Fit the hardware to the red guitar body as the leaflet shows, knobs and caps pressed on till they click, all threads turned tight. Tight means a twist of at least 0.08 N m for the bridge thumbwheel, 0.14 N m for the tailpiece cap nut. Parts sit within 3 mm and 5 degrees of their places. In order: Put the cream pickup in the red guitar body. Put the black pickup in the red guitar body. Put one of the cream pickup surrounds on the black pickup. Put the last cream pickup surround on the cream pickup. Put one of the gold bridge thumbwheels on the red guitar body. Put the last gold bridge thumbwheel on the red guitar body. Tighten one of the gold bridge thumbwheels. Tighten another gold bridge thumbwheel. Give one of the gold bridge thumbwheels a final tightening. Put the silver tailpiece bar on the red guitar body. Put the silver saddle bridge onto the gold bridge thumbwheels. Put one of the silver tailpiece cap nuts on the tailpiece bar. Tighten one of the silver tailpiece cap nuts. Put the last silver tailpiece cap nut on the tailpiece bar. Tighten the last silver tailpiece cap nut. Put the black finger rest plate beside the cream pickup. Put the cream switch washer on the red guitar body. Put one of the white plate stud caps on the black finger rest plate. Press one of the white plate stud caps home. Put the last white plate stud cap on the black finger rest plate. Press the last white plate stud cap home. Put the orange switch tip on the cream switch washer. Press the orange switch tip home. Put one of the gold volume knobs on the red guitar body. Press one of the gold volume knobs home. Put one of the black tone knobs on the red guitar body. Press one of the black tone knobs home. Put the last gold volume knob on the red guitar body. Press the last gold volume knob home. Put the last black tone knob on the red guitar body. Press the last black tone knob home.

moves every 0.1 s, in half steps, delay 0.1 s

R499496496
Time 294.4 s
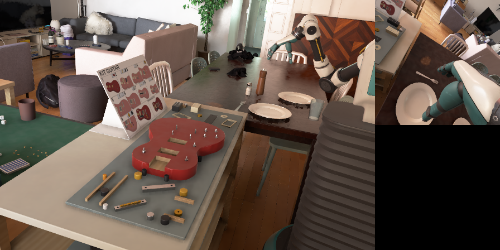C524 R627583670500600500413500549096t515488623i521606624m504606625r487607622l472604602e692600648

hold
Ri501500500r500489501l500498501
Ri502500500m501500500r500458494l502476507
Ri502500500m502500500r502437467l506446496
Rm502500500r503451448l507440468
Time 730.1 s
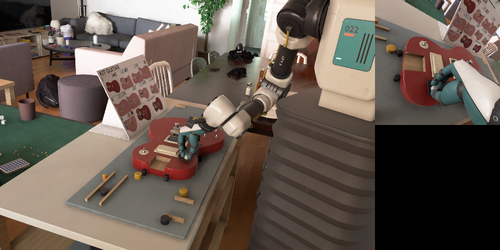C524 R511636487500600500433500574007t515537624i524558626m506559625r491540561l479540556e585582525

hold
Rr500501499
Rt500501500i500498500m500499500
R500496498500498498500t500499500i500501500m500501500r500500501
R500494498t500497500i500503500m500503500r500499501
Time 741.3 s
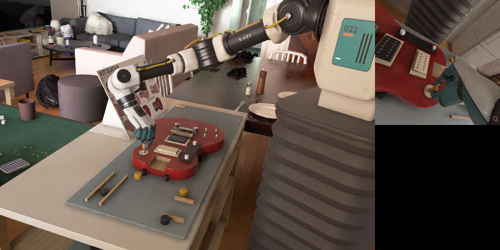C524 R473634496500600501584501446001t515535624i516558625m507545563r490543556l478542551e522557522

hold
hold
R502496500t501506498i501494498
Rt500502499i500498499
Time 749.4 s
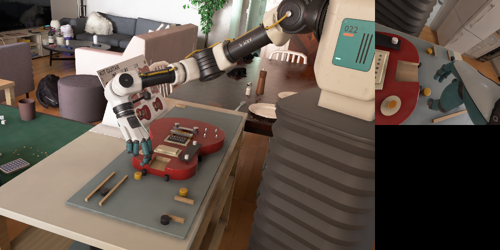C524 R472635472500600501567500426044t515517625i524575625m506576626r490540566l479539559e523564515

Rt500503500i500497500m500497500
Rt500500499i500499500
Rt500505499i500498500m500497499r500501499l500500499
Rt500502500i500499500m500500499r500500501l500500501
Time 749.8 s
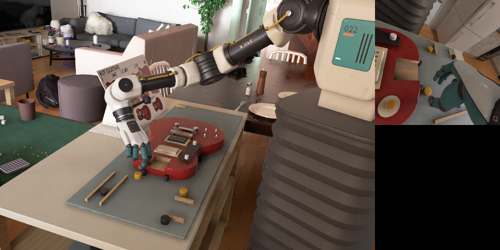C524 R471638472500600500567501426037t515520624i524573625m506571626r490540566l479539559e524566513

R502502500t500503500i500498500m500498500r500501500l500501500
R500514500t500500501i500499500m500501501r500500501l500500501
R500528498498500498500i500501500
R500542498t500499500i500501500m500501500
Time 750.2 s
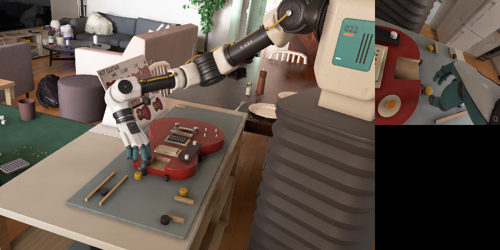C524 R471640472500600500567500426033t515523624i524571625m506570626r490540566l479539560e524567512

R502544498500500500500
R504536497
R504520499
R502508500
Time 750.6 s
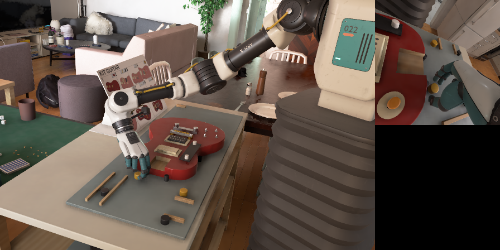C524 R471648471500600500567499426034t515522624i524572625m506571625r490540566l479539560e524572505

R502500500
hold
hold
Rt500505500i500495500m500495500
hold
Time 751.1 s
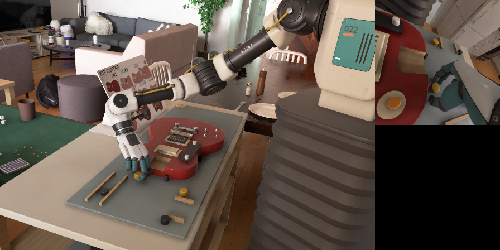C524 R471649471500600500567500426034t515522624i524571625m506571625r490540566l479539560e524572504

Ri500495500m500495500
Rt500504500i500495500m500495500
Rt500504500i500495500m500495500
Rt500504500i500495500m500495500
